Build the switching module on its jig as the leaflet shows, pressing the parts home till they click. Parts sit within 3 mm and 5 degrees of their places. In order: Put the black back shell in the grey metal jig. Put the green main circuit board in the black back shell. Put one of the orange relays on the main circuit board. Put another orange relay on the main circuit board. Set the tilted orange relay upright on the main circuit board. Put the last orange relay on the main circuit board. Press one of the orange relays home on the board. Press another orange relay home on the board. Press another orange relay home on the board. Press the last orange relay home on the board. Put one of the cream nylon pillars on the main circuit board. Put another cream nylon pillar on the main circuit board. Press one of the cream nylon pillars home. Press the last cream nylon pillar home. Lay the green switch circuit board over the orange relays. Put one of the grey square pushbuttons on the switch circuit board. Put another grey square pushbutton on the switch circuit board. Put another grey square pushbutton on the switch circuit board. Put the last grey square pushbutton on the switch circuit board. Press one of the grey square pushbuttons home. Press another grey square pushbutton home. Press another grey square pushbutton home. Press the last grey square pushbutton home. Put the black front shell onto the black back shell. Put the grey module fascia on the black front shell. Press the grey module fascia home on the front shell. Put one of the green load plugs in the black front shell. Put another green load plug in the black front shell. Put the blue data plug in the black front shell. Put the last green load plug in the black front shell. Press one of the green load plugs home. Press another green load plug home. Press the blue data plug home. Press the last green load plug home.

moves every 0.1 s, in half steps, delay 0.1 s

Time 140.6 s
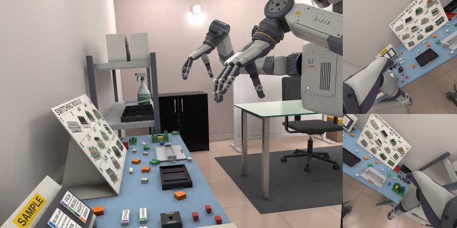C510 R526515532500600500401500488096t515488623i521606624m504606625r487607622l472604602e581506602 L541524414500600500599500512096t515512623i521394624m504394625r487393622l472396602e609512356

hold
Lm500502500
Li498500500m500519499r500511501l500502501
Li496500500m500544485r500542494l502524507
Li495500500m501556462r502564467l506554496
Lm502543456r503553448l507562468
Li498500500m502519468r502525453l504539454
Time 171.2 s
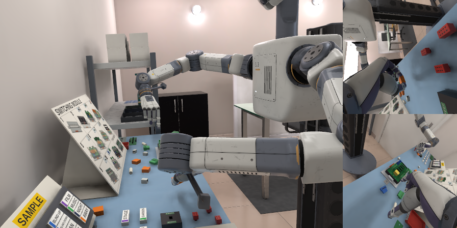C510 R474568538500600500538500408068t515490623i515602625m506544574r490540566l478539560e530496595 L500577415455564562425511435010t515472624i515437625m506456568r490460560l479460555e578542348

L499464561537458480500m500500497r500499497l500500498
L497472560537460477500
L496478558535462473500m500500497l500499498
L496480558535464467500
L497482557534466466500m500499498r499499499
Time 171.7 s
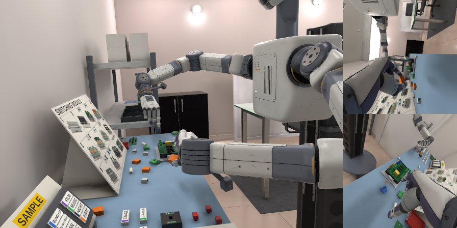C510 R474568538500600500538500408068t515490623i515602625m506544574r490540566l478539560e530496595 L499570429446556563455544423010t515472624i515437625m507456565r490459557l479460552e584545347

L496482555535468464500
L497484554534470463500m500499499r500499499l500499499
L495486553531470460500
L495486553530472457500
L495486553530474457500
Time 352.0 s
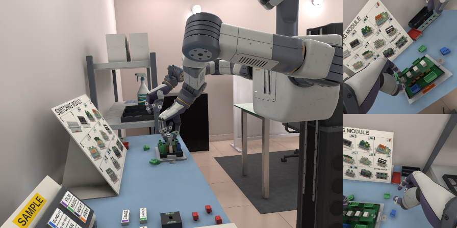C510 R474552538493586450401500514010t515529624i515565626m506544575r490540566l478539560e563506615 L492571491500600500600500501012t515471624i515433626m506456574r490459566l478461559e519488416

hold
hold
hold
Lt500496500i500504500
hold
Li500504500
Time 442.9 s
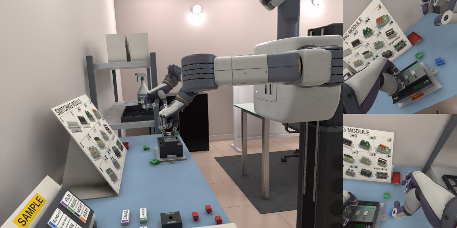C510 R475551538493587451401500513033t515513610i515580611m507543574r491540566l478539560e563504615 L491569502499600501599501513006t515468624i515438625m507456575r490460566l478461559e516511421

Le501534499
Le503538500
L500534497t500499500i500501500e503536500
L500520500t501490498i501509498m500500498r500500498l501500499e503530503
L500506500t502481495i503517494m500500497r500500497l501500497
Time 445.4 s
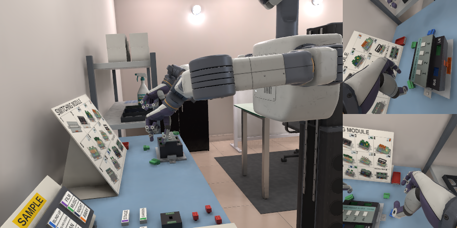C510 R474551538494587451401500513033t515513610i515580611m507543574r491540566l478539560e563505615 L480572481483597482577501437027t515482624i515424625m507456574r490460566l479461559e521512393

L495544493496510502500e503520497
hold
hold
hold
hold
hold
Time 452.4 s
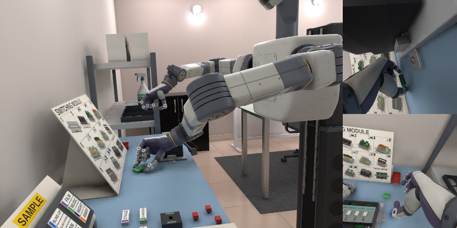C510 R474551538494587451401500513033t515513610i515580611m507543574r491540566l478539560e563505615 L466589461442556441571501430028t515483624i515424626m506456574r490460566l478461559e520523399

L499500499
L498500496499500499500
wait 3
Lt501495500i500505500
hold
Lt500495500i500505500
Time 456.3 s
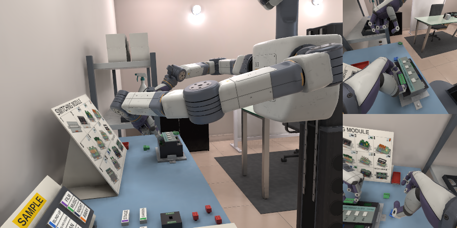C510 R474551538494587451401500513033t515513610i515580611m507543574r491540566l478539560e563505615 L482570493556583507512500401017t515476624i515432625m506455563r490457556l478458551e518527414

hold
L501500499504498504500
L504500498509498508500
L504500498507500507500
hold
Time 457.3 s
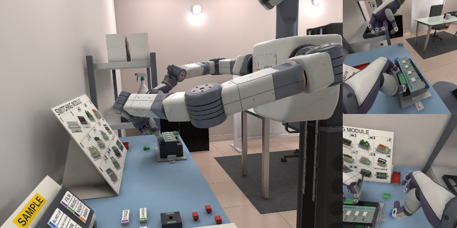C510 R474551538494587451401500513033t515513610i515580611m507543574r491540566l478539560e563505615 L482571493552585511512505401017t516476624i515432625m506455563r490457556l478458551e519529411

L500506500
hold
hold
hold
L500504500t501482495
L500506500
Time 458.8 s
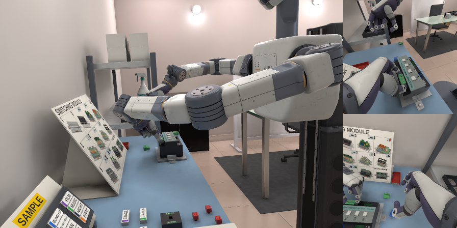C510 R474551538494587451401500513033t515513610i515580611m507543574r491540566l478539560e563505615 L482573493552585511512505401019t516477624i515432625m506455563r490457556l478458551e519530411

Lt500505500i500494500m500501503r500501502l500501501
Li500494500m500501507r501503503l501503503
Lt500502500i500497500m500501509r500501505l500501504
Lr500501503l501501503
L500498500m500500505r500499505l500499504
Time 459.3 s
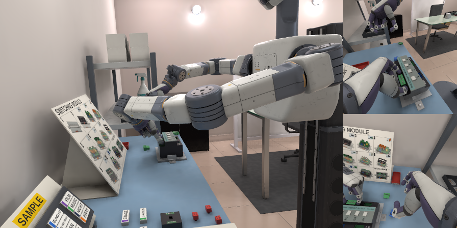C510 R474551538494587451401500513033t515513610i515580611m507543574r491540566l478539560e563505615 L482573493552585511512505401027t516482624i515425625m506457569r490459559l478461553e519530411

L500494500r500501505l501501504
L500488500r500501505l501501504
L500484500
R500486500 L497472506500500503500m500500501l500500501
R500460500 L491456516499498507500e492466503
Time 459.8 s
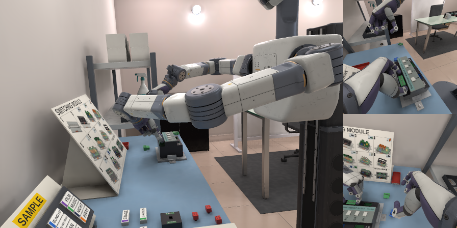C510 R474551538494587451401500513033t515513610i515580611m507543574r491540566l478539560e563505615 L482570493552585511512505401027t516482624i515425625m506457574r490460566l479461559e519529411

R500436500 L478458536497498519500
R500424500 L465482560493498534500
R500418500 L456510579491498543500
R500418500 L453530584491496543500
R500430500 L453542579492496541500
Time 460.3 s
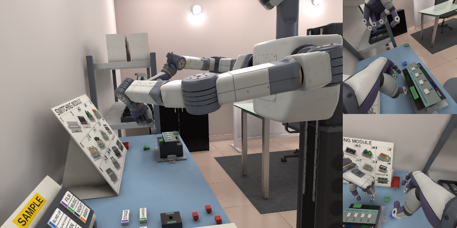C510 R474533538494587451401500513033t515513610i515580611m507543574r491540566l478539560e562503615 L473566506529595506513503401027t516482624i515425625m506457574r490460566l478461559e517521424

R499450499 L458552570493496540500e505496566
R499470499 L466558558493498534500e509506562
R500488500 L475562542496498526500e511520548
L484552526497498516500
L492526509
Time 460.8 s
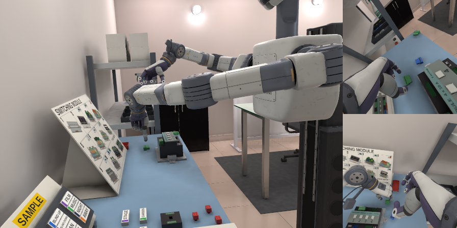C510 R474524538494587451401500513033t515513610i515580611m507543574r491540566l478539560e561501614 L463580521502600501515500401027t516482624i515425625m506457574r490460566l478461559e519523438

L499506501500500503500
hold
hold
L500512500
L500522500
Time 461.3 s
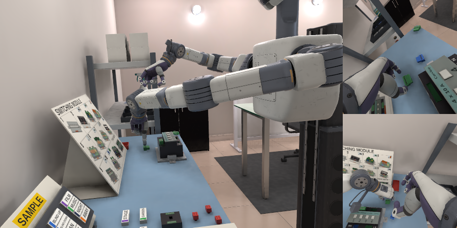C510 R474524538494587451401500513033t515513610i515580611m507543574r491540566l478539560e561501614 L463582522499600500515500401027t516482624i515425625m506457574r490460566l478461559e519524439

L500526500
L500522500
L501522501
L500518500
L500510500
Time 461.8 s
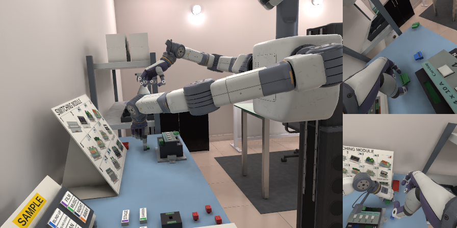C510 R474524538494587451401500513033t515513610i515580611m507543574r491540566l478539560e561501614 L463588522500600500515500401027t516482624i515425625m506457574r490460566l478461559e520528440

hold
Li500499500
hold
Lt500495500i500504500
hold
hold
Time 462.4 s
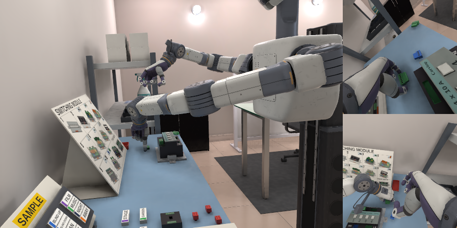C510 R474524538494587451401500513033t515513610i515580611m507543574r491540566l478539560e561501614 L463589522500600500515500401023t516479624i515427625m506457574r490460566l478461559e520528440

Lt500495500i500505500
hold
Lt500496500i500505500
Li500503499
Lt500492498i501508498m500500498r500500498l500500499
Lt501487497i502513497m500500497r500500497l501500497
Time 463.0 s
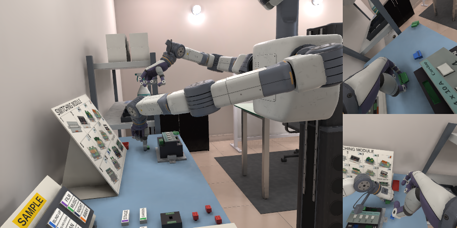C510 R474524538494587451401500513033t515513610i515580611m507543574r491540566l478539560e561501614 L463588522500600500515500401018t516476625i515430625m506457574r490460566l478461559e520528440

Lt501485496i502513497m500500497
L500500500i502514497m500500497r500500497l501499497
L501490499500494500500m500500497r500500497l501499497
L500478494500488500500m500500497
L498478490500478500500i501515496m500500497r500500497l500500498
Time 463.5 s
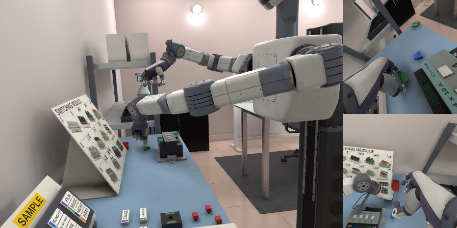C510 R474524538494587451401500513033t515513610i515580611m507543574r491540566l478539560e561501614 L463587522500600500518500402016t516475624i516431625m506457570r490460561l479460555e520528439

L501486487500470500500
L502494486501464499500m500500497r500499497l500500498
L502496486501462499500e495498461
L502496486500460500500m500500497l500499498e497504468
L502498486500460500500r500499498e500506470
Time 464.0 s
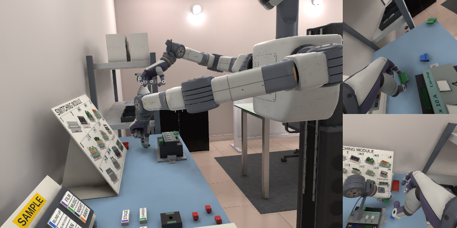C510 R474524538494587451401500513033t515513610i515580611m507543574r491540566l478539560e561501614 L463585518500600500545500411016t516475624i515431625m506457566r490459558l479460552e518524429

L499498483500458500500e499504477
L501498484500456500500m500499499r499499499l500499499e501504482
L502500483500454500500e502512486
L502502483500450500500e504514490
L500506479500446500500m500499499r500498499e503514497
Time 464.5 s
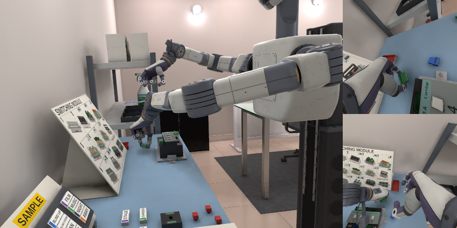C510 R474524538494587451401500513033t515513610i515580611m507543574r491540566l478539560e561501614 L464584513499600500579501438017t516475624i515431625m506456563r490458556l478458551e518527423

L499506480500448500500e502508504
L501512487500462500500
L503516494500480500500
L500518497
L499516499499498499500
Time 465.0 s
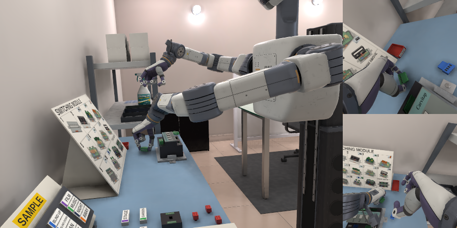C510 R474524538494587451401500513033t515513610i515580611m507543574r491540566l478539560e561501614 L464587510499600500593501463017t516475624i515431625m506455563r490457555l478458551e518529424

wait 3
Lt501493499i501507499
Lt500501500i500501500
Lt500502500i500498500
Lt500504500i500496500
Lt500505500i500494500m500501503r500501502l500501501
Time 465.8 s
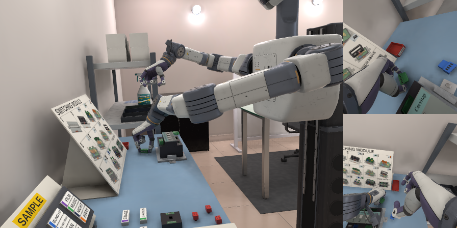C510 R474524538494587451401500513033t515513610i515580611m507543574r491540566l478539560e561501614 L464588510500600500593500463021t515478624i515429625m506455563r490457555l478458551e519530424

Lm500501506r500504504l501502505
Lr500501505l500501504
Lm500500506r500501503l501502504
L501500499508500497500m500500506r500500506l501501504
L500500497521500492500l501501504
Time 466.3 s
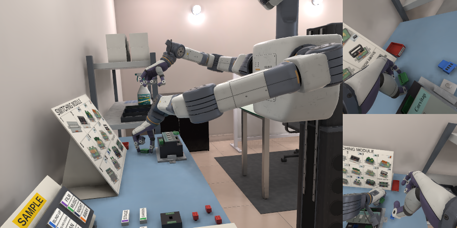C510 R474524538494587451401500513033t515513610i515580611m507543574r491540566l478539560e561501614 L464588510500600500593500463027t515482624i515424625m506456570r490459560l478461555e519530424

L497500492535500486500l500499503
L495500490543500482500m500500501r500500502l500500502
L495502490546498482500l500500501
L497504492547500481500e518538454
L497506492543500482500m500500501
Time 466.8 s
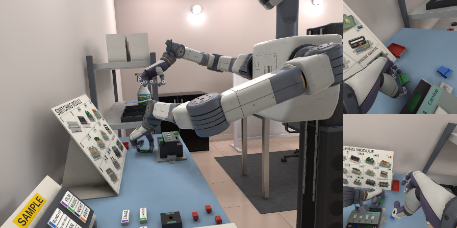C510 R474524538494587451401500513033t515513610i515580611m507543574r491540566l478539560e561501614 L464588510513593533593501464027t515482624i515424625m506456574r490460566l479461559e522539411

L497506492536500484500
L498506496528500487500
Lt499500500
hold
hold
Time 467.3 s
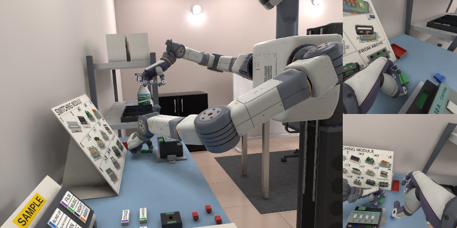C510 R474524538494587451401500513033t515513610i515580611m507543574r491540566l478539560e561501614 L464589509521581555593500463027t516482624i515424625m506456574r490460566l478461559e525544407

L500502500
hold
L499504499
L499506499501502501500t498501500
hold
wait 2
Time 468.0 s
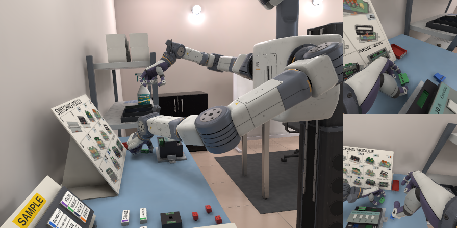C510 R474524538494587451401500513033t515513610i515580611m507543574r491540566l478539560e561501614 L463589509522581555593501462027t516482624i515424625m506456574r490460566l478461559e525545407

Lt498495500i500505500
hold
Li500505500
Lt499495500i500505500
Lt498495500i499505500
Lt498495500i499505500
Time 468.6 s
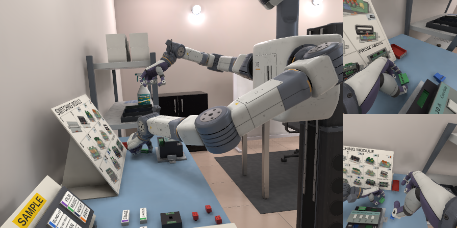C510 R474524538494587451401500513033t515513610i515580611m507543574r491540566l478539560e561501614 L463589509522581555593501462021t517478625i516430626m506456574r490460566l478461559e525545407

Lt498499500i500502500
Lt499493498i501508498m500500499l500500499
Lt500487496i502514496m500500497r500500497l501500497
Lt500482495i502518495
L501490499497500500500i502516495m500500497r500500497
L504464498496502504500t500482496m500500497r500500497l501499497
L514436502491508513500t500485497i502514497m500500497
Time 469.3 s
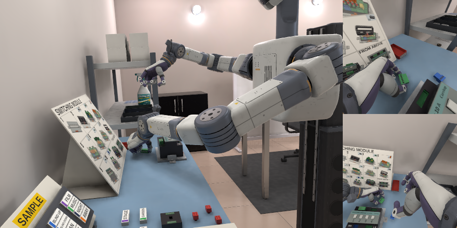C510 R474524538494587451401500513033t515513610i515580611m507543574r491540566l478539560e561501614 L464586509521582554592501462017t516476624i515432625m507456571r490460562l479461556e525543406

L529424504481516526500t500490498i501508498m500500497r500500497
L538428505473524535500t500491498m500500497r500500497l500500498e479438484
L544438505468526541500t500490498i501511497m500500497l500500498
L546450506467528543500t501488498i502513497m500500497r500499497
L548456506468528544500t501486497i502514497m500500497l500499498
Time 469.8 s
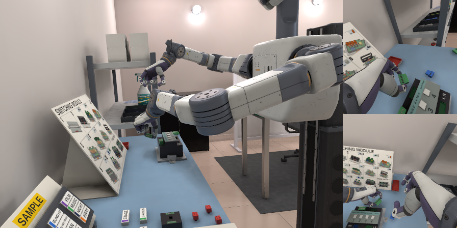C510 R474524538494587451401500513033t515513610i515580611m507543574r491540566l478539560e561501614 L472571509504594533582516445018t516476624i515432625m507456566r490460559l479460553e521532403

L548464506468528544500t501484496i502515496m500500497
L550470505467528543500t501486497i501514497m500499498r499499499
L548474506467528543500t502484496i502515496l500499499
L550478505467528543500t502483495i503517495r499499499e491450513
L550486505467528543500r500498499
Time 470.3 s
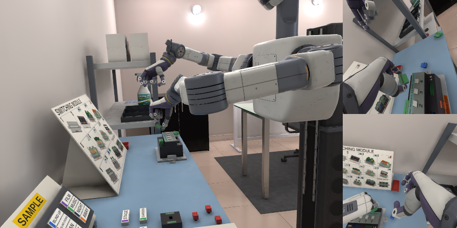C510 R474524538494587451401500513033t515513610i515580611m507543574r491540566l478539560e561501614 L483562510471595507557523421018t516476624i515432625m507455563r490458556l478459551e519520404

L548490503468528544500t501483496
L548496503468528544500
L547502502467528543500
L547512502467528543500t501484496i502515496
L547524502468526541500t501486497i501513497e495480538
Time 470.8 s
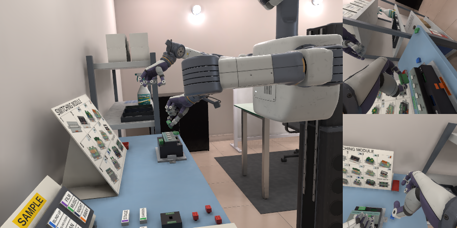C510 R474524538494587451401500513033t515513610i515580611m507543574r491540566l478539560e561501614 L494560510436576492527513404018t517476624i516432625m507455563r490457556l478458550e517511410

L538542502475522534500t500491498i500508498e496496537
Re500496500 L524558500484514521500t500492498i500507498e497522530
L511554499492506509500l500500501e499526516
L503526500497502503500r500500501e500514508
L500508500
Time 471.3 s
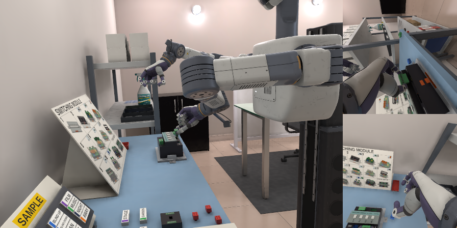C510 R474524538494587451401500513033t515513610i515580611m507543574r491540566l478539560e561500614 L500571511420559491512500401018t516476624i515431625m507455563r490457556l478458551e516512418

L500500500
hold
L499502499
L497504497497502500500
L496506499
L497506500497502500500
